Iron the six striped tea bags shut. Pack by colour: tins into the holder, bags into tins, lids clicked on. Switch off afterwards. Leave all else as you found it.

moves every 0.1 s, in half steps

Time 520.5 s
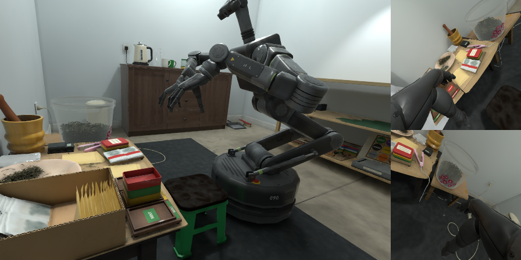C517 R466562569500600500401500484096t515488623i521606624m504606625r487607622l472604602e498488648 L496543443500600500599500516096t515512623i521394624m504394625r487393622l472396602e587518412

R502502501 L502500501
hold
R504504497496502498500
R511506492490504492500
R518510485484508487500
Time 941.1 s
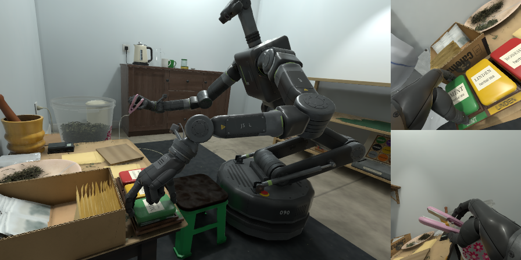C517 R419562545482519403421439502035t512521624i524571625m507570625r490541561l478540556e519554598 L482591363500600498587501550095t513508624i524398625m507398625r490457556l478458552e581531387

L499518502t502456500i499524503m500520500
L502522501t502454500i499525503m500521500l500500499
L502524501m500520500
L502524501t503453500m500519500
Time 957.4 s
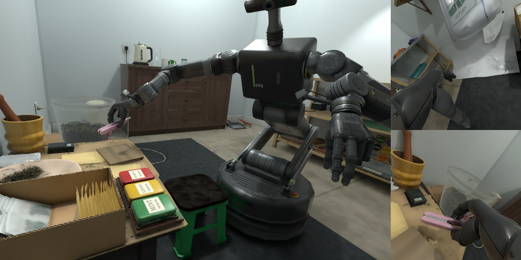C517 R411576485471595492417479552023t509528623i525565625m507567625r489543556l478542551e468516549 L584556358494598484536517592096t514513623i524394624m506394626r490460566l478460559e672534400

R455542473473524492500e496520454
R457542474473524492500e497518455
R458542477473524492500
R471546482481516494500
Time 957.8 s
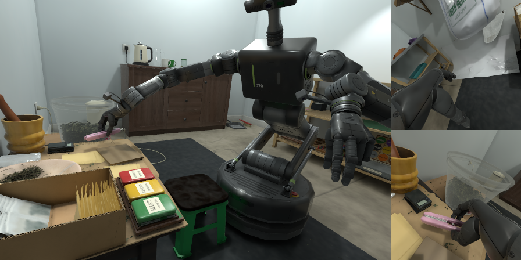C517 R401586479475594478428497569023t509528623i525565625m507567625r489543556l478542551e468521539 L584556358494598484536517592096t514513623i524394624m506394626r490460566l478460559e672534400

R485552490492508498500
R495548497497502501500
R500538500
R501528503
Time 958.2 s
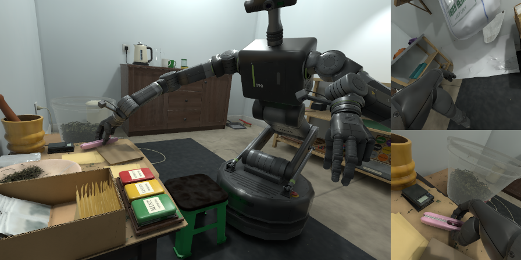C517 R399595477475594475430501571023t509528623i525565625m507567625r489543556l478542551e469526534 L584556358494598484536517592096t514513623i524394624m506394626r490460566l478460559e672534400

R502520501
R502510501
hold
hold
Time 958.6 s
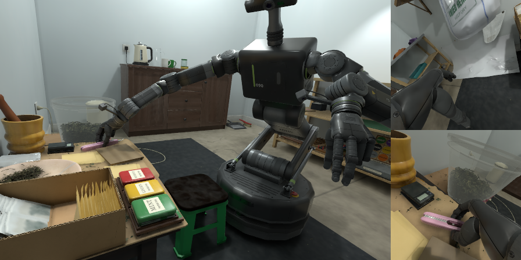C517 R399597477475593475430500571023t509528623i525565625m507567624r489543556l478542551e470527533 L585556358494598484536517592096t514513623i524394624m506394626r490460566l478460559e672534400

hold
hold
hold
hold
hold
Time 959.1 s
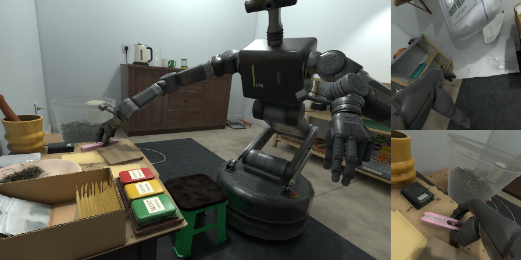C517 R399597477475593475430500571023t509528623i525565625m507567624r489543556l478542551e470527533 L585556358494598484536517592096t514513623i524394624m506394626r490460566l478460559e672534400

R500500500500500500500
hold
hold
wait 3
Rm499492498
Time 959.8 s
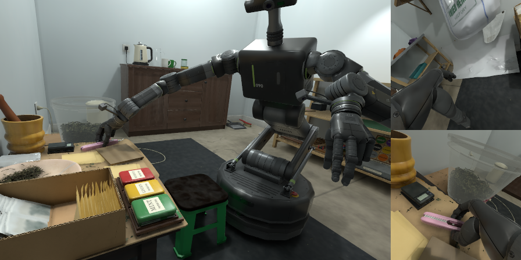C517 R399597477475593475430500571023t509528623i525565625m507567624r489543556l478542551e470527533 L584556358494598484536517592096t514513623i524394624m506394626r490460566l478460559e672534400

hold
Rt502512497i499495499m499494499
Rt501503499i500499499m500498499
Rt500499500i500501500m500500499
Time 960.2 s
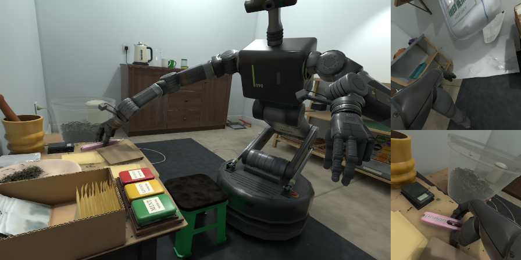C517 R399597477475593475430500571024t509528623i525565625m507567625r489543556l478542551e470527533 L584556358494598484536517592096t514513623i524394624m506394626r490460566l478460559e672534400

Rt500499500m500501499
Rt500499500i500502500m500502500
Rt501500500i500502500m500502500
Rt503496500i500507500m500506500r500499502l500499501
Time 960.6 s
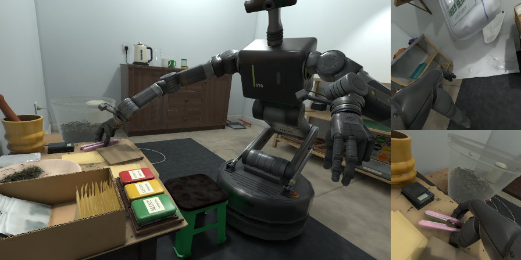C517 R399597477475593475430500571033t507522624i525569625m507571625r489543556l478542551e469527533 L584556358494598484536517592096t514513623i524394624m506394626r490460566l478460559e672534400

Rt506490500i500513500m500512500r500498503l501498503
Rt508489500i499513499m499513500r501497504l501498506
Rt507492500i498509499m499508500r500499506l500499504
Rt503498500i498501500m499500500l500500502
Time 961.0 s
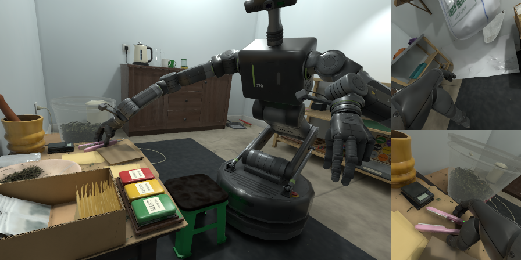C517 R399597477475593475430500571057t515511624i524583625m506584625r490540561l478540556e470527533 L584556358494598484536517592096t514513623i524394624m506394626r490460566l478460559e672534400

Rt500502501i499498501r500500504l500500502
Ri500497501m500497501
Rm500498501r500500502
R502494501m500498501l501500501
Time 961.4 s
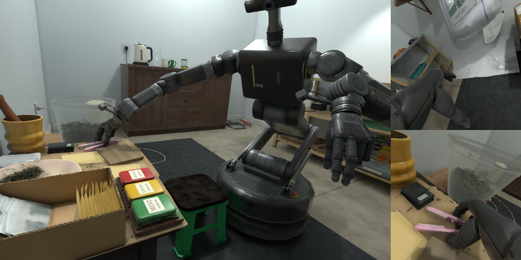C517 R399597477475593475430500571053t515513625i524581625m506581625r490540565l478540558e470527533 L584556358494598484536517592096t514513623i524394624m506394626r490460566l478460559e672534400

R502472501r500500501
R499448502m500499500l500500501
R500432500
R502438501m500501500l500499501
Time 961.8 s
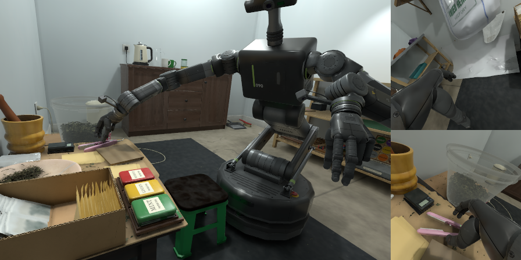C517 R399587477474593475430500571052t515513625i524581625m506580626r490540566l478540559e468523537 L584556358494598484536517592096t514513623i524394624m506394626r490460566l478460559e672534400

R502464501
R499488502
R500500500
hold
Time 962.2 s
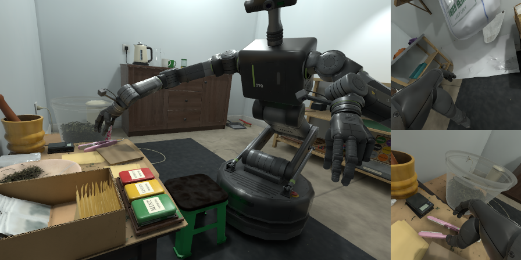C517 R399583477475593475430500571053t515513625i524581625m506581626r490540566l478539560e468521538 L584556358494598484536517592096t514513623i524394624m506394626r490460566l478460559e672534400

hold
hold
R503502499
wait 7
Rt500496500i499505501m500493497
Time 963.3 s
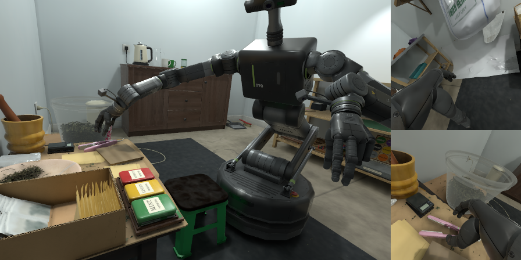C517 R399583477475593475430500571053t515513625i524581626m506581626r490540566l478539560e468521538 L584556358494598484536517592096t514513623i524394624m506394626r490460566l478460559e672534400

Rt500488501i496514501m499477485
Rt500480500i495518500m499467467
Rt500479498i494519497m500473459
Ri495512497m501486469
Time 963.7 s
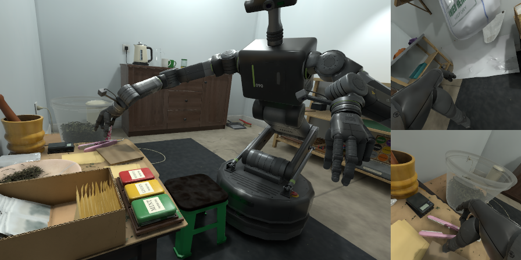C517 R399583477475593475430500571067t515492624i518602625m505546587r490540566l478539560e468521538 L584556358494598484536517592096t514513623i524394624m506394626r490460566l478460559e672534400

hold
Rm501498493
Rm500500494
Rm500500496
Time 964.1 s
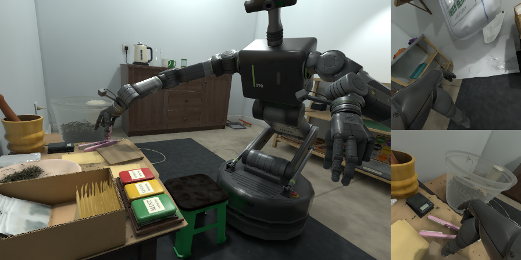C517 R399583477475593475430500571072t515488623i515606624m506544575r490540566l478539560e468521538 L584556358494598484536517592096t514513623i524394624m506394626r490460566l478460559e672534400

hold
hold
R500502500501498498500t500503501i500497501
R501500503504486497500t500510501i500488502
R501500503506472494500t500515501i500483501
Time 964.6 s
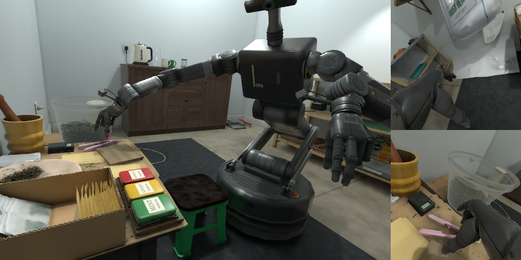C517 R399583477478594475425500566061t515495625i515598625m506544575r490540566l478539560e468521538 L584556358494598484536517592096t514513623i524394624m506394626r490460566l478460559e672534400

R502500505508466493500t500513500i499486500
R501500503508466493500t500511500i500496500e497482521
R501500503508466493500t500505500i500496500
R500498504507464495500t500505500i500494500
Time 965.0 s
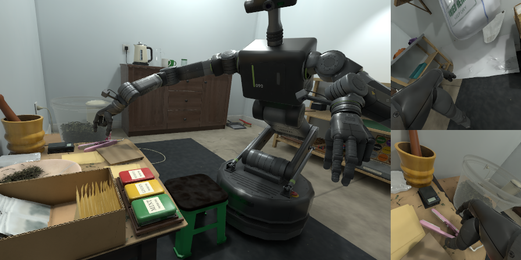C517 R400583477489597477411501545044t515507624i515587625m506544575r490540566l478539560e467518543 L584556358494598484536517592096t514513623i524394624m506394626r490460566l478460559e672535400

R503498504507464495500t500509500i500488500m500500498r500500498l501501499
R503500504508466493500t500502500i500498500m500500499r500500501l501500500
R501500503508466493500t500498500i500503500r500500501
R501500503507466495500t500496500m500500501r500500501l500500501
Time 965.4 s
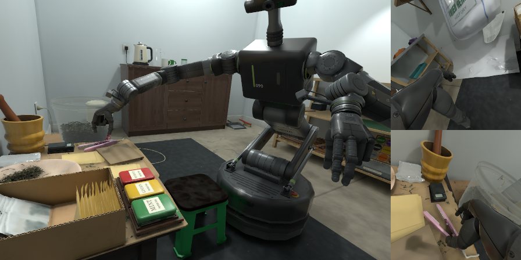C517 R400583478499598482402503521039t515510624i515584625m506544573r490540566l479539559e467516547 L584556358494598484536517592096t514513623i524394624m506394626r490460566l478460559e672534400

R501500503507466495500
R501500503508466493500
R501500503508466493500
R502498501508466493500
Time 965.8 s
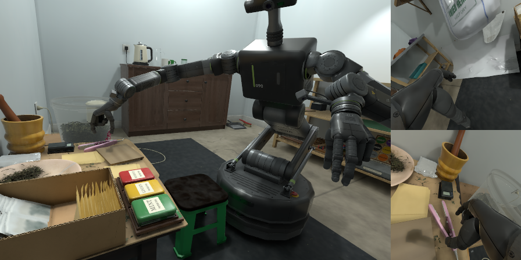C517 R401583479507599489400507495041t515508625i515585625m506544574r490540566l479539560e467515548 L584556358494598484536517592096t514513623i524394624m506394626r490460566l478460559e672534400

R502498501507466495500
R502500501507464495500
R503502504508464493500e497490494
R504500502508466493500
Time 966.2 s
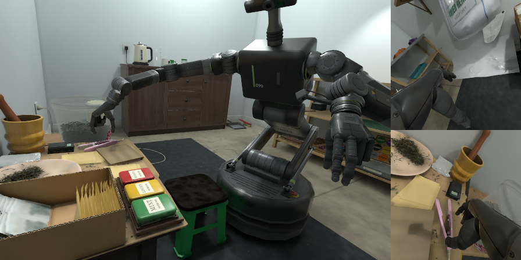C517 R401583479514599498405513471041t515508625i515585625m506544574r490540566l479539560e467513548 L584555358494598484536517592096t514513623i524394624m506394626r490460566l478460559e672534400

R504498502508466493500
R504502502508464493500
R502500501509464496500
R503500499509466496500
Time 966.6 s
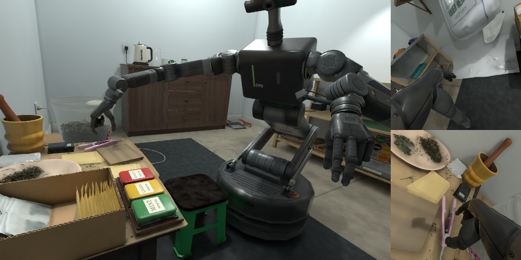C517 R402582480517598508417519448041t515508625i515585625m506544574r490540566l479539560e466513545 L584556358494598484536517592096t514513623i524394624m506394626r490460566l478460559e672534400

R504500500508466493500
R504500502508466493500
R502500501506474497500
R502500501504484497500
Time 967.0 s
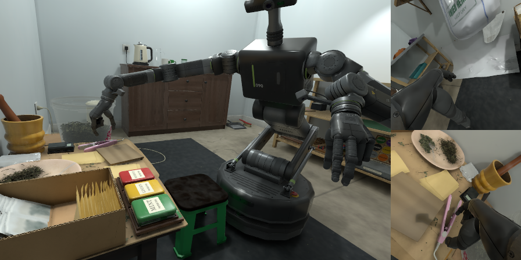C517 R402582480518597517430525433041t515508625i515585625m506544574r490540566l479539560e466514541 L584556358494598484536517592096t514513623i524394624m506394626r490460566l478460559e672534400

R502500501501492498500
R502500501
hold
hold
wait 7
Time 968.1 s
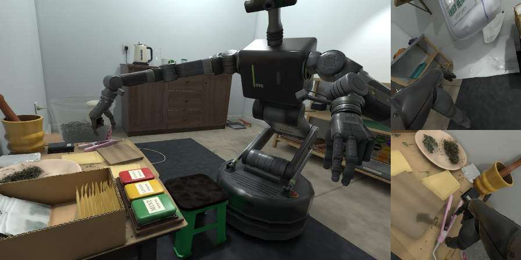C517 R402582480518597518432526432041t515508625i515585625m506544574r490540566l479539560e466514540 L584556358494598484536517592096t514513623i524394624m506394626r490460566l478460559e672534400

hold
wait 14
R498520499503498499500
R495540497504498497500
R495546497504498497500
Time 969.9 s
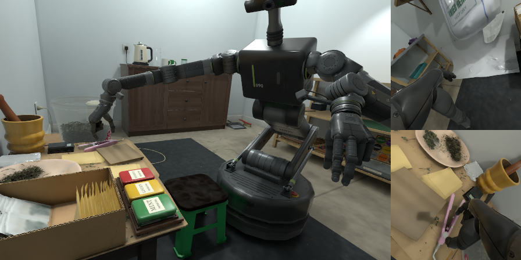C517 R402588480520596520433528432041t515508625i515585625m506544574r490540566l479539560e466516537 L584556358494598484536517592096t514513623i524394624m506394626r490460566l478460559e672534400

R494538499503500499500
R498532499503500499500
R500530500
R499522502
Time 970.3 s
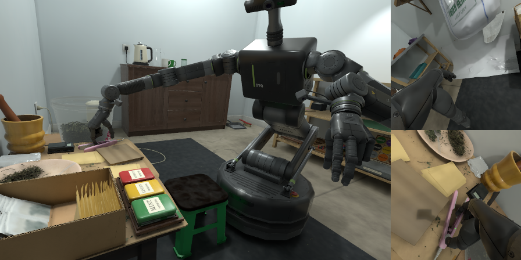C517 R401594480520595522433530432041t515508625i515585625m506544574r490540566l479539560e467519531 L584556358494598484536517592096t514513623i524394624m506394626r490460566l478460559e672534400

R498516504496502503500
R496512507493502508500
R498508508490502510500
R500508509493506508500
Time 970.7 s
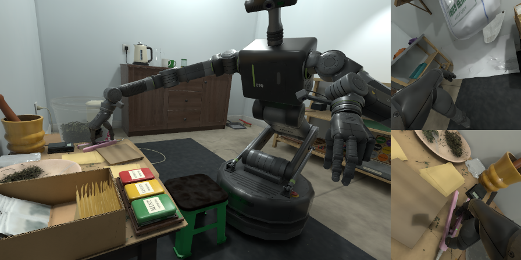C517 R400596480516597516431522431042t515508624i515585625m506544574r490540566l479539560e467521534 L585556358494598484536517592096t514513623i524394624m506394626r490460566l478460559e672534400

R499508506498508504500t500501500
hold
Rt500507500i500494500
R503508504499500502500t500512500i499488500
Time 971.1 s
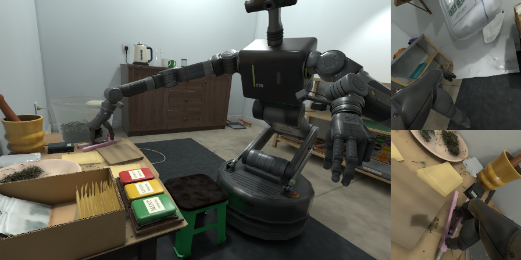C517 R400596481516597516429522433041t515507624i515582625m506544574r490540566l479539560e467520535 L585556358494598484536517592096t514513623i524394624m506394626r490460566l478460559e672534400

hold
Rt500512500i500501500
hold
Rt500506500
